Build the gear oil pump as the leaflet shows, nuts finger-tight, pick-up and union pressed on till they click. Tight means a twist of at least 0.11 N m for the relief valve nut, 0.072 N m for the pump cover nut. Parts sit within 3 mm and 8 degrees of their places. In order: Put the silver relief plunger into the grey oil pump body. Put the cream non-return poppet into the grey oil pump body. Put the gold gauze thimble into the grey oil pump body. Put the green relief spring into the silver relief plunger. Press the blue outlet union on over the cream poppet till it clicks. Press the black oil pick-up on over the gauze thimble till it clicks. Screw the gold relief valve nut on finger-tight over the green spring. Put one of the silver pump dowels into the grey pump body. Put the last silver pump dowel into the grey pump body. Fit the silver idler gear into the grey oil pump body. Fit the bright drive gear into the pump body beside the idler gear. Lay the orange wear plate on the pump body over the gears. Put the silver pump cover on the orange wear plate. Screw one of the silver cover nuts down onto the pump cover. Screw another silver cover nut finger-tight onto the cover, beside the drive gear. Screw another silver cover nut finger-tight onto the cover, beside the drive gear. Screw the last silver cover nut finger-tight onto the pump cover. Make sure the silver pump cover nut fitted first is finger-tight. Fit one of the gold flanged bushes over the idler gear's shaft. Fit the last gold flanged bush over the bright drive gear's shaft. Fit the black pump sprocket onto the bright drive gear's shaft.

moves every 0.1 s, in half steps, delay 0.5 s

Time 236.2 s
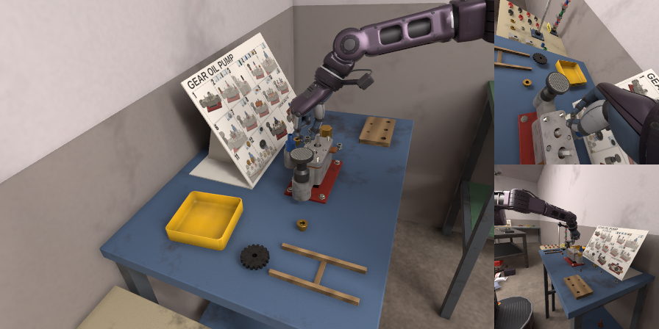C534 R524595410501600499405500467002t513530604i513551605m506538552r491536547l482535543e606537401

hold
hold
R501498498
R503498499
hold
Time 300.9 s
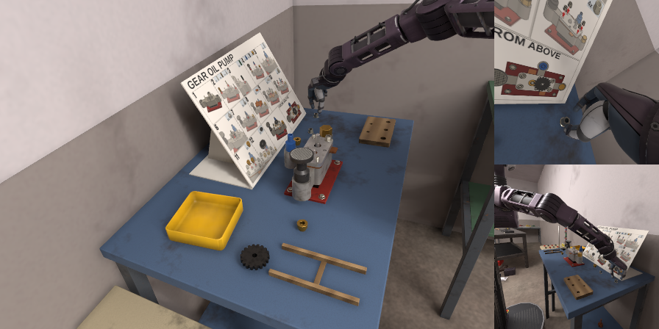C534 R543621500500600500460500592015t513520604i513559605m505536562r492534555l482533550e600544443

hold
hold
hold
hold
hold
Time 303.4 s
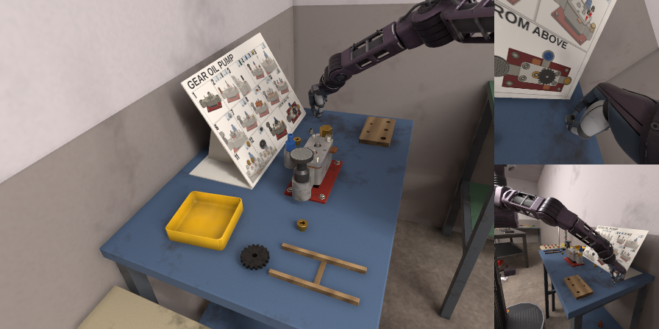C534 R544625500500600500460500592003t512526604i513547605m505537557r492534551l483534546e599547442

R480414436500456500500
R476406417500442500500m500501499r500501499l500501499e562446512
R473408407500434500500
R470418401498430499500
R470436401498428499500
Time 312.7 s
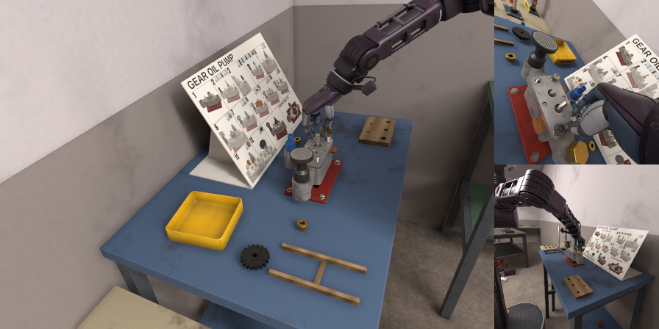C534 R533602428500600500400500491008t513526604i513556606m506536563r491534555l482532550e616532446

R538498482t508504500i500501500e537500503
R534498518t508506500e537502503
R507500533t502502500e516498501
R482502534e487496501
R480502520t499499500i500494499e482498498
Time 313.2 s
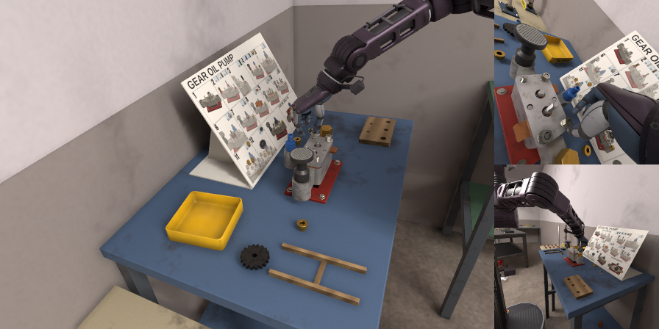C534 R528602430501600500400501491010t505522604i513552605m506536563r491534555l482532550e611532445

R488498507t499499500e491498499
Ri500499500e496500499
hold
hold
R487498484
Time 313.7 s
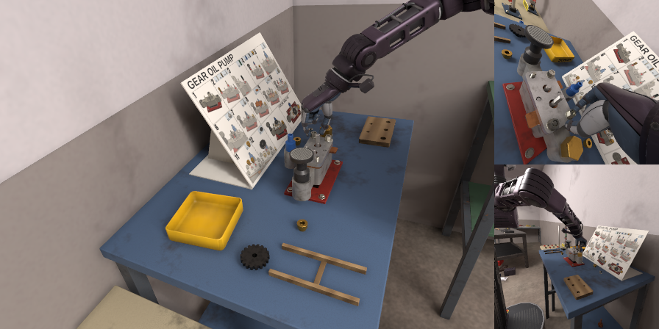C534 R532602432500600500400500491007t514526604i513555606m506536563r491534555l482532550e615531446

R479498470
R496498459502500501500
R520498458t503503500
R536498485t507507500
R533498519
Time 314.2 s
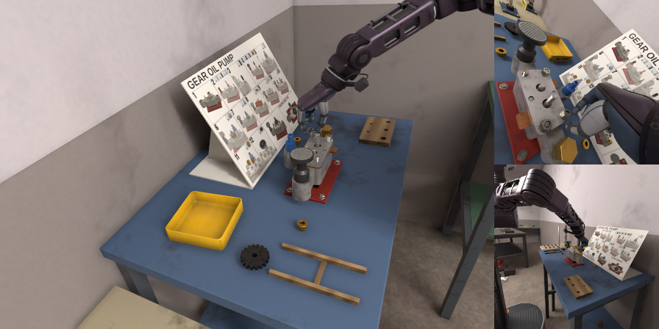C534 R530602433500600500400500491007t513525604i513553606m506536563r491534555l482532550e613531446

R506500542t501501500
R478502543
R465502513t499499500e463494497
R468500472e461496498
R494498451e484498499
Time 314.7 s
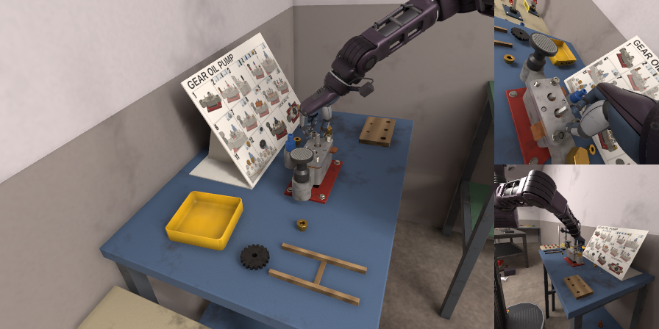C534 R532602427500600501400500491008t512525605i513553606m506536563r491534555l482532550e614532446

R523498455
R537498484t509505500
R533498519t506505499
R506500542t501501500
R478500543
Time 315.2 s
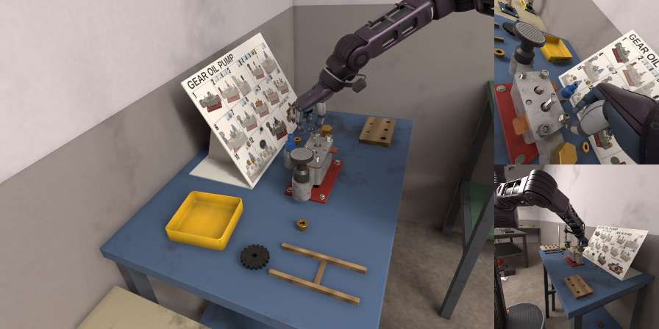C534 R528602431500600500400500491008t511524605i513553606m506536563r491534555l482532550e611531445

R465502513t499499500
R467500473
R494500451
R524498453
R538498482t508505500
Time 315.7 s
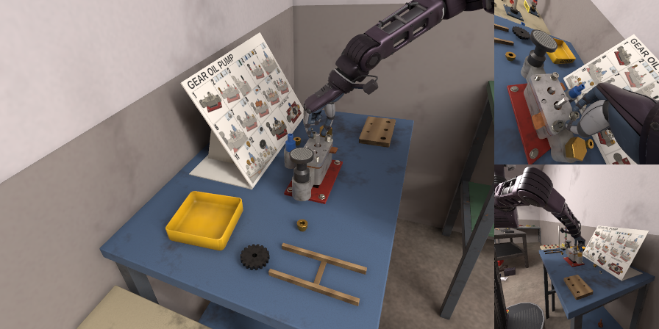C534 R533602430499600500400500491008t514526604i513558607m506536563r491534555l482532550e616531446

R533498519
R506498542t501501500
R478500543
R465502513i499494498
R467500473
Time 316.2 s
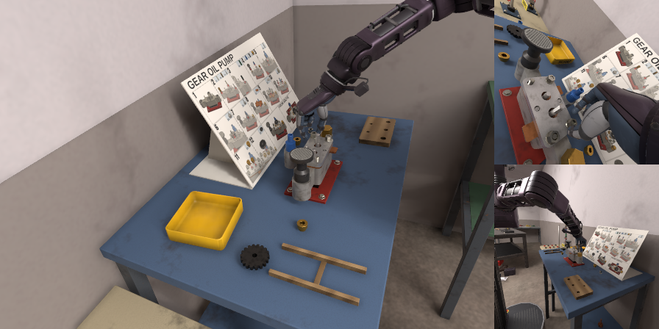C534 R530602427500600500400500491010t509522605i513553606m506536563r491534555l482532550e612532446

R494500451
R522498452i500501501
R537498484t508505500
R532498521
R507500543t501501500
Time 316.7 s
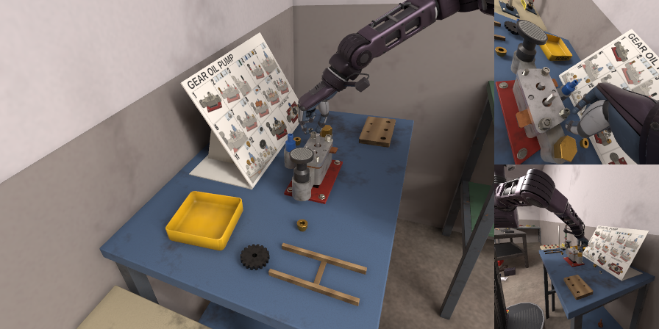C534 R530602433500600500400500491006t513526605i513553605m506536563r491534555l482532550e613531446

R478500543i500497499
R463502512i500493498
R466500472i500497499
R494498451
R524498453i500501500
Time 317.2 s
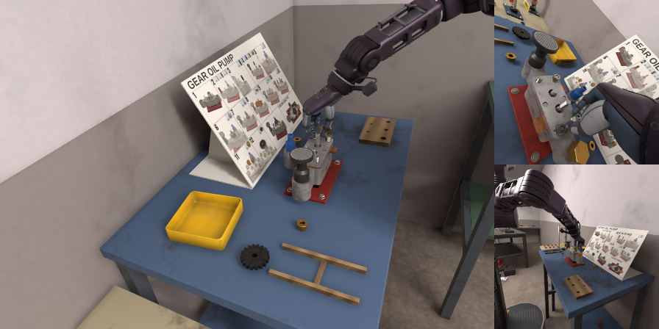C534 R533602428500600500400500491007t513526605i513555606m506536563r491534555l482532550e616532446

R538498482t508505499
R533498519t505505499
R505500544t501501499
R478500543t500499500e480488501
R465502513i499494499
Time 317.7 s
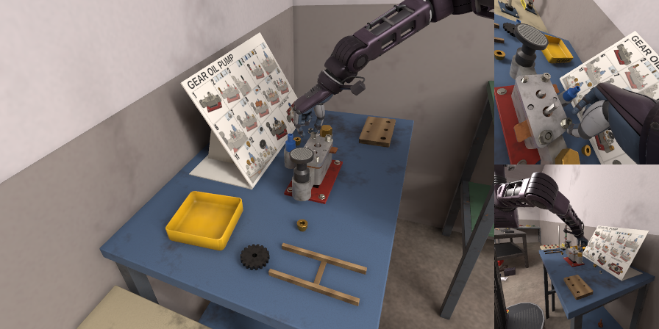C534 R528602429500600501400500492010t506521605i513552605m506536563r491534555l482532550e611532445

R467500473
R494500451i500499500
R524496453
R538498482t508505500
R533498519t505505500
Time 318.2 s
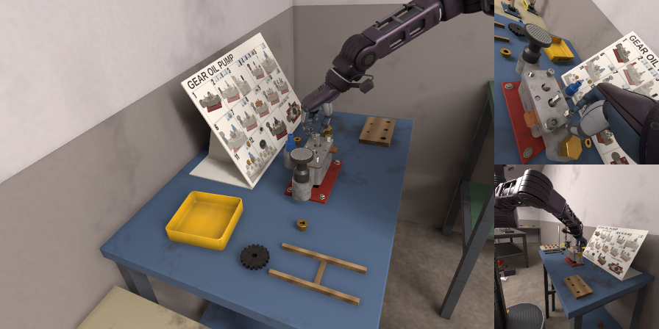C534 R532602432500600500400500491007t513526604i513555605m506536563r491534555l482532550e615532446

R506500535t501501500
R481502533
R480502520
R490500508
hold
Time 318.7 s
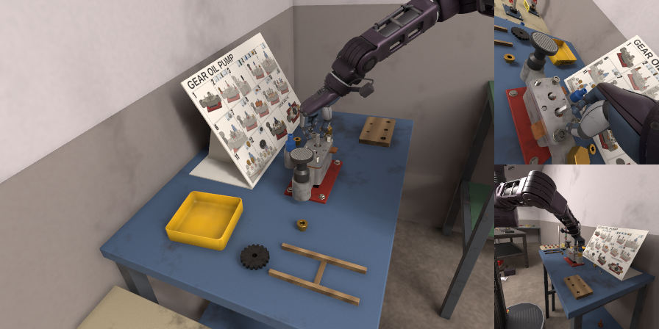C534 R532602427500600501400500491007t512524604i513553605m506536563r491534555l482532550e614532446

hold
hold
hold
R486500486
R477502470
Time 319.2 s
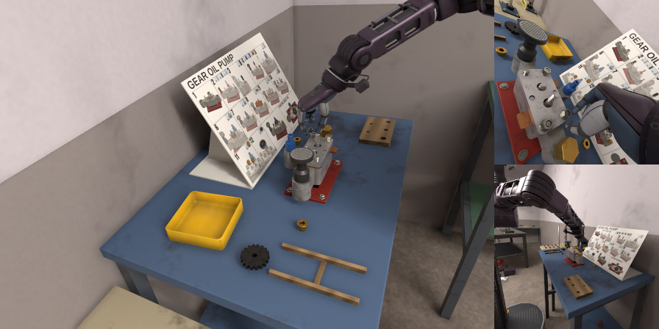C534 R531603433500600500400500491007t513526604i513553605m506536563r491534555l482532550e614532446

R493500460
R520498458
R535498487t507507500
R533500522e537494503
R507500543498500499500t501502500e511490502
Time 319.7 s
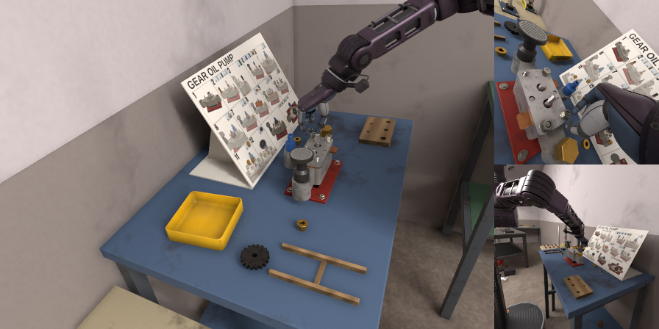C534 R530603432500600500400500491007t513526604i513553605m506536563r491534555l482532550e613532446

R478500543t500499500e483492501
R463502512t499499500e465494498
R468500472
R494496451
R524496453
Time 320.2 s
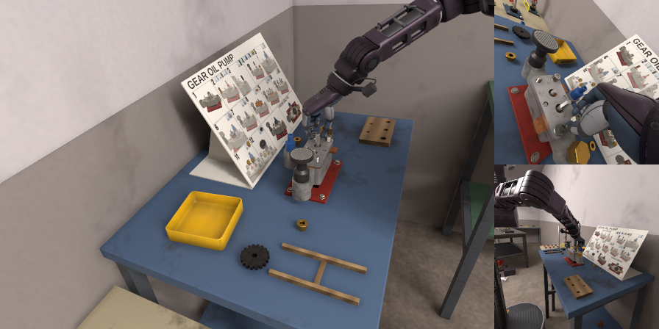C534 R533603428500600500400500491006t513526604i513554606m506536563r491534555l482532550e616532446

R537498484t509504500
R533498519t507505499
R506500542t502502500
R478502543500500500500
R465502513t498499500
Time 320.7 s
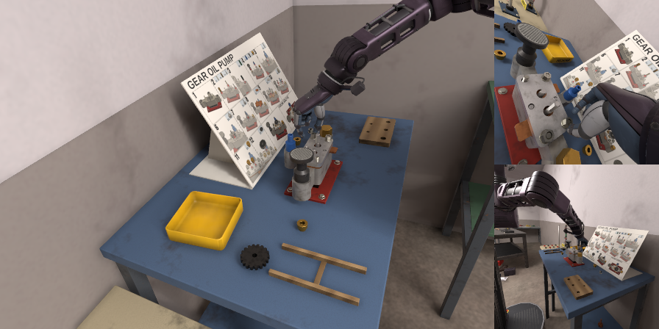C534 R528603429501600500400501491010t505522604i513553605m506536563r491534555l482532550e610531445

R467500473
R494498451e486498500
R524496453e516500501
R538496482t509504500e538500504
R533498519t507505500e539500502
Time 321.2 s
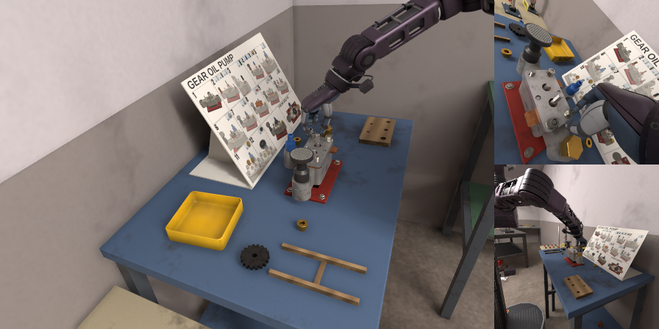C534 R532603432500600500400500491007t514526605i513555606m506536563r491534555l482532550e614532446

R506500542t502502500e513496502
R478502543
R465502513t499499500
R467500473
R494498451
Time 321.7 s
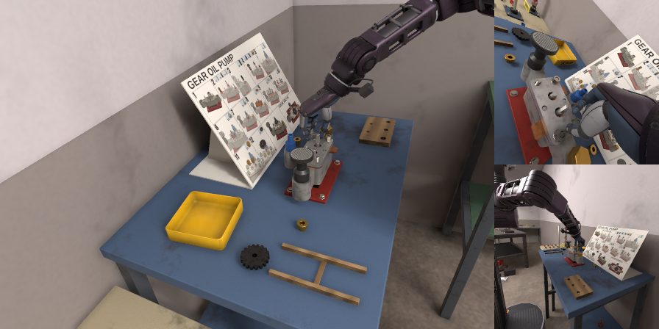C534 R532603427500600500400500491008t511524604i513553605m506536563r491534555l482532550e614532446

R524498453
R538498482t508504500
R533498519t506505500
R506500542t501502500
R478500543
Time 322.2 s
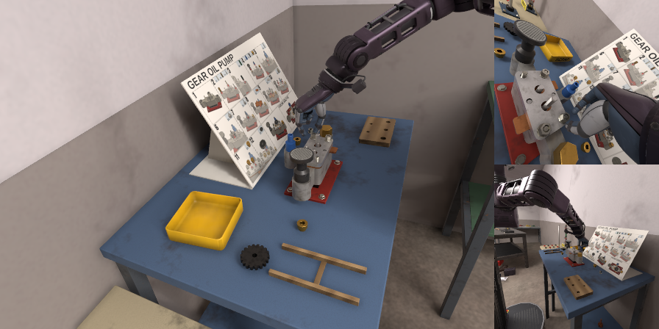C534 R528603431500600499400500491008t512524604i513553605m506536563r491534555l482532550e611531445

R465502513t499499500
R466498475
R494498458
R520496463
R522498474t507505500
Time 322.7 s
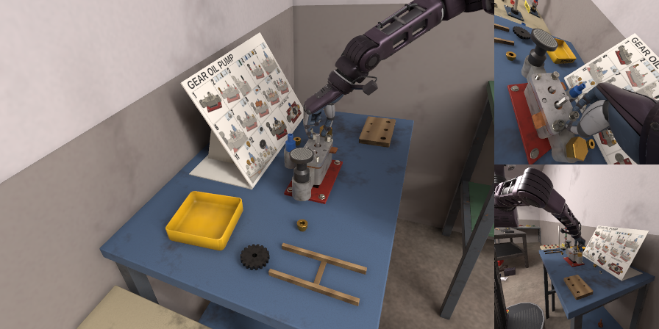C534 R533602430500600500400500491009t513526604i513559606m506536563r491534555l482532550e616532446

R511498488t506506499
Rt502502500
Rt499500500
Rt499499500e496490502
hold
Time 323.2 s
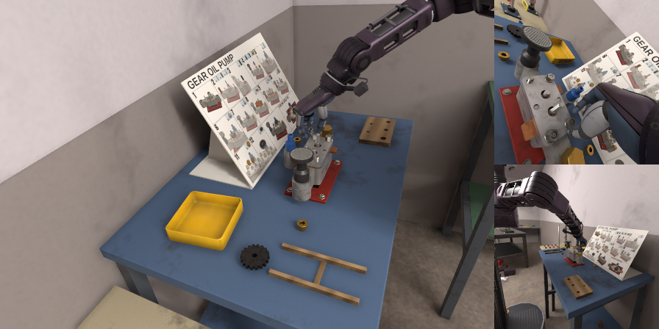C534 R530603428500600500400500491011t509521605i513553605m506536563r491534555l482532550e612532446

hold
hold
R501500503501476498500t500497500i500503500
R499502512501454498500
R497500515500440500500
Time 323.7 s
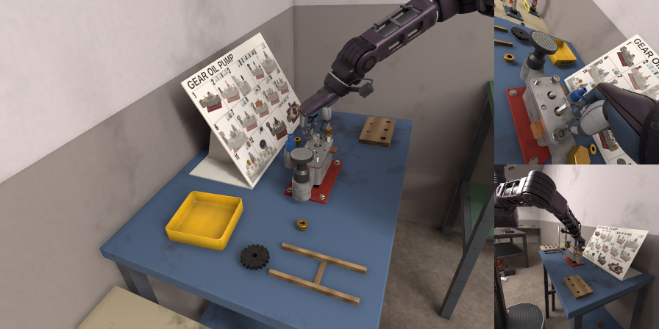C534 R531603427500600500400500491006t513526604i513553605m506536563r491534555l482532550e613532446

R498500511500432500500
R498498503499438502500e492538497
R498496499499462502500
hold
hold
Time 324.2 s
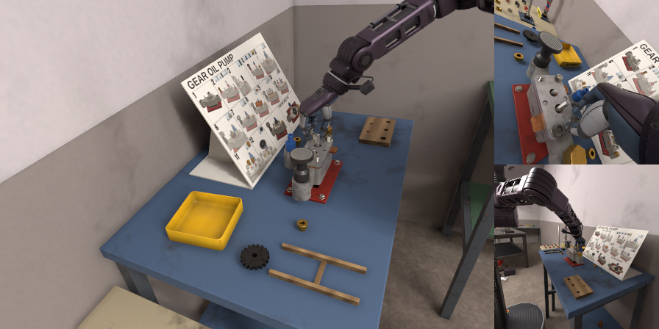C534 R531603429501600500404501471010t513523604i513555605m506536563r491534555l482532550e611530445

hold
R501500496t500505500i500496500
hold
Rt500505500i500496500
Rt500504500i500495500
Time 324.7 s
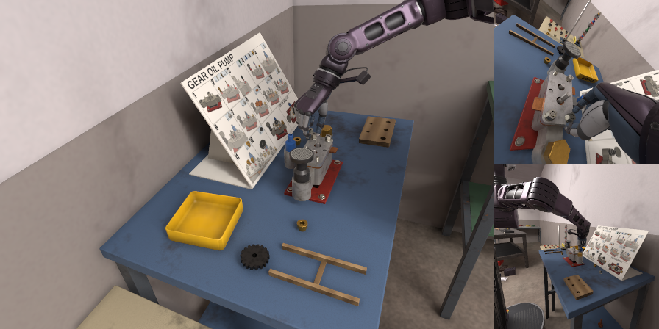C534 R531603430500600500419500441011t513523604i513556605m506536563r491534555l482532550e609535445

Rt500499500i500495500
Ri500495500
Rt501507498i501494498m500500499
Rt502518494i503484493m500500498r500500498l500500498
Rt503527489i505476487m500500497
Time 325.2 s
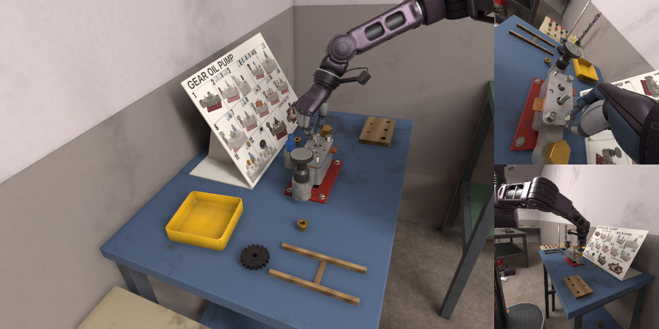C534 R531603430500600500419500441005t513527605i513552605m506536563r491534555l482532550e609535445

Rt503528487i505475486r500500497l501500498
Rt503527488m500500497l501500498
Rr500500498
Rm500500497r500500498l500500498
R502498497501506503500r500500498l500500498
R502498497501516503500
R502498497500526500500m500500497r500500498l500501498
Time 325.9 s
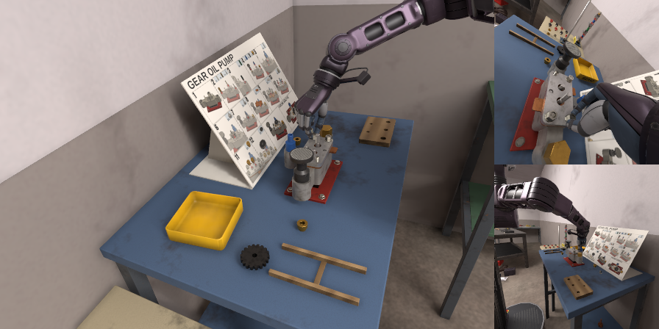C534 R531603430500600500419500441001t513529604i514548605m506536560r492534553l483532548e609535445

R499498497500530500500
R499498497500530500500
R501498498500530500500t506527487m500501498r500501498l500501499
R501498498500530500500
R501498498500530500500
R501498498500530500500
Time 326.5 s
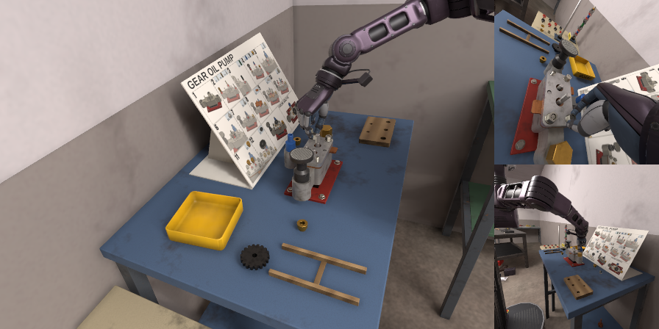C534 R531603430500600500414500450001t512529604i514548605m506537556r492534550l482533545e611534445

R500498500500530500500
R500498500500530500500t510526488i504476488r500501499l500501499
R500498500500532500500
R500498500501532498500
R500498500501530498500t512527487r500501500
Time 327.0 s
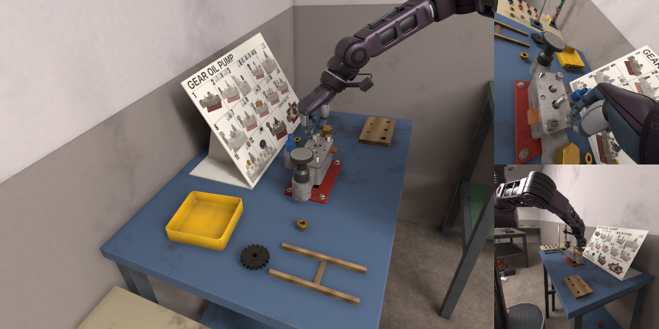C534 R531603429500600500404500473001t509529604i514548605m506538553r492535548l482534543e613532446

R500500500502526501500
R500498500502520501500
R500498500500514500500
R500498500500510500500
R501500498500500500500t513527487i504477488
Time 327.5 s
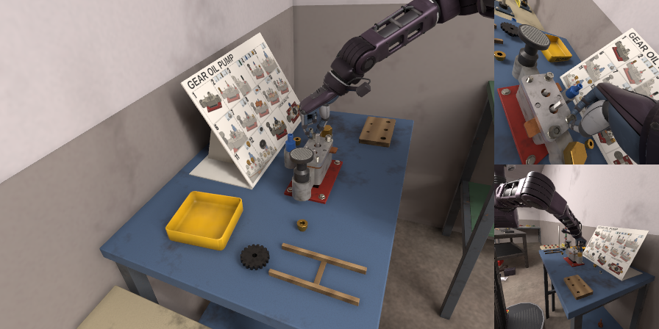C534 R531603429500600500400500500001t508530604i514548605m506538553r492535547l482535542e614533446

hold
Rt514528487
hold
hold
Rt514526488i504478489
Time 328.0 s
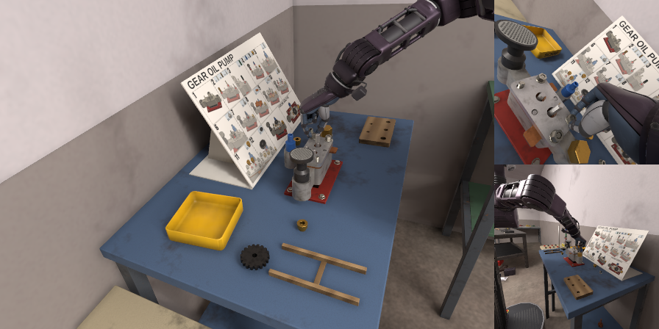C534 R531603429499600500401499515001t508529604i514548605m506538553r492536547l482535542e614535445

Rt507513496i501489496
Rt500499500i500501500
Rt500498500i500502500
Rt500496500i500504500
Rt502494500i499506500m500499502r500499502l500499502
R499498497t504495500i499506499m500500505r500499503
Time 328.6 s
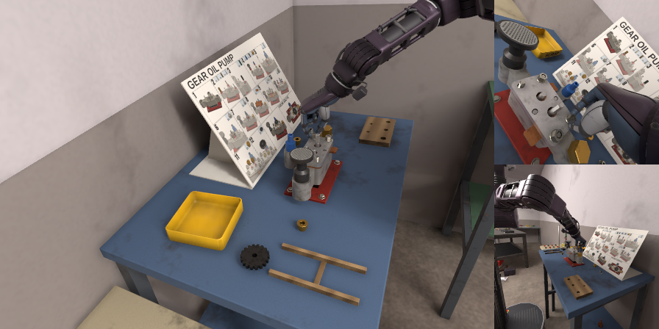C534 R531603429499600500401499514001t508529604i514548605m506538553r492536547l482535542e614535446

Ri499504500m500500506r500497504l501498505
Rm500500505r500499505l500499503
Rt502500500m499499504
Ri500499500m499499503r500501503l500500501
Rm500500502r500500502l501500501
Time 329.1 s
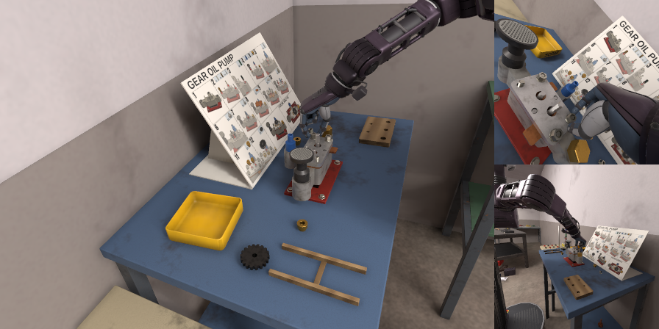C534 R531603430500600500401500514009t509524604i513554605m506537554r492536548l482535543e614535446

Rm500500502
Rr500500501l500500501
Rl500500501
Rl500500501
Rl500500501
Rl500500501
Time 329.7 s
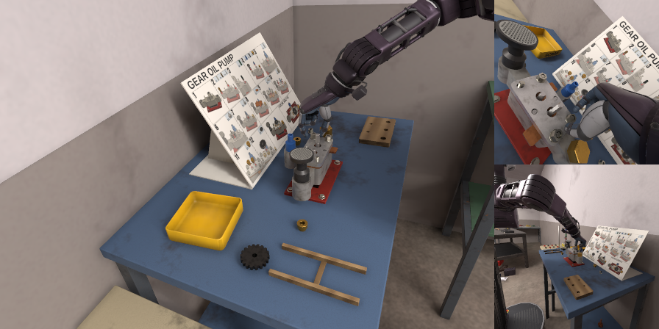C534 R531603430500600500401500514012t513522604i513557605m505536562r492534555l482533548e614535446

R499496497t500497501i500503500
R498478499
R494462506
R475462531500498500500
R459476562
R476504590501496498500
R506532610501496498500
R532560622500496500500
R541574623500496500500
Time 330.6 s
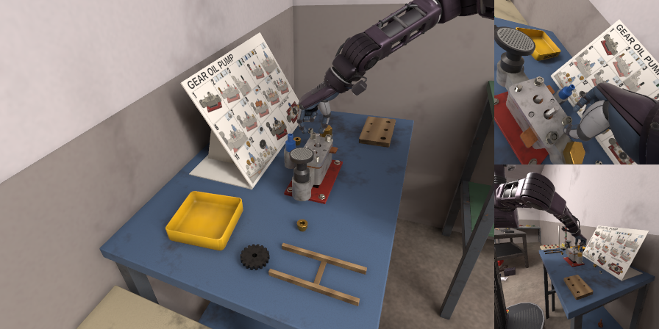C534 R530598431499600500401499514016t513519605i513559605m505536562r492534555l482533549e614533446

R541580616502496501500
R533570599
R523548566502498501500
R513526535
R505508511
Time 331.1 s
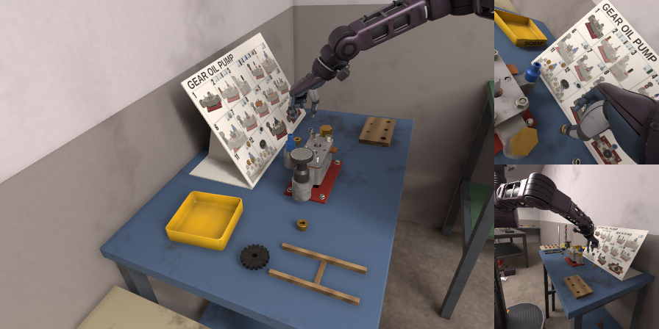C534 R528602453501600499401501511016t513519605i513559605m505536562r492534555l482533549e613534445

hold
hold
R501500496
R499504497502504501500
R501508498502510501500
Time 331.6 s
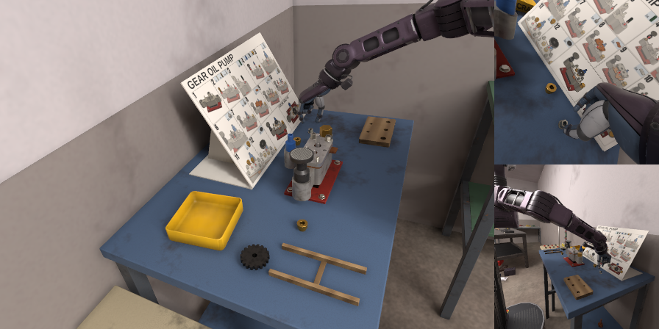C534 R535617475500600499400500509016t513519605i513559605m505536562r492534555l482533549e610545444

R501516498503510499500
R501522498
R501526496
R501524496
R499516497e489506498
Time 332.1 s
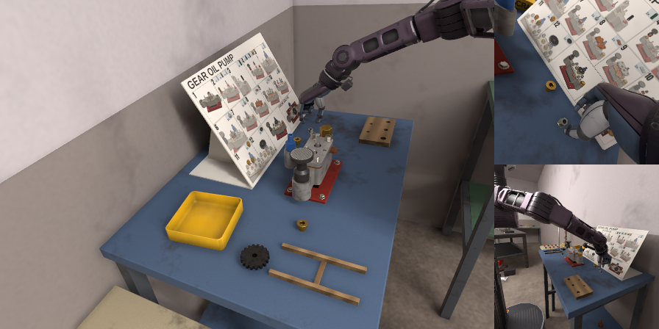C534 R535618475500600500400500509016t513519605i513559605m505536562r492534555l482533549e610545444

R499508497
hold
hold
hold
hold
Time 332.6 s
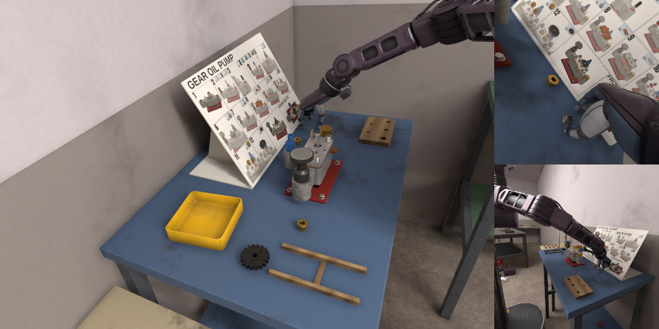C534 R536624475500600501401500514016t513519605i513559605m505536562r492534555l482533549e608547444

Rt500507500i500495500
hold
Rt500507500i500495500
Rt500506500i500495500
Rt500506500i500495500
Rt500506500i500495500
Rt500502499i500498499
